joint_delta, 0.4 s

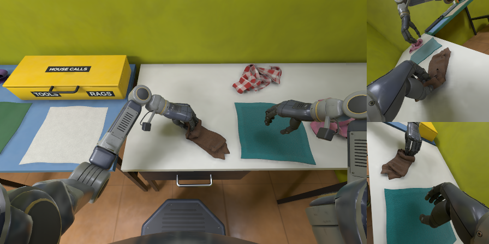R joints 88 43 -67 103 72 -90 -45, 403 -334 888, 0 0 -100, 70 71 0, 40, tips 15 19 125, 21 75 125, 4 74 125, -13 75 122, -28 77 109. L joints 20 30 -44 75 73 -80 -74, 447 -23 806, -3 -32 -95, 9 94 -32, 5, tips 15 -39 123, 21 -58 126, 4 -59 125, -12 -53 122, -28 -54 109. Torso joints 558. Base. Head 0 58. Camera 101 -1 1405, 53 0 -85, 0 -100 0

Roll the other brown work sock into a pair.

R503508510483510495481500t500500500i500500500m500501500r500500500l500500500 L449574457539410460631496t502481492i499515494m500506498r500501500l500500499 B500500500 E500500
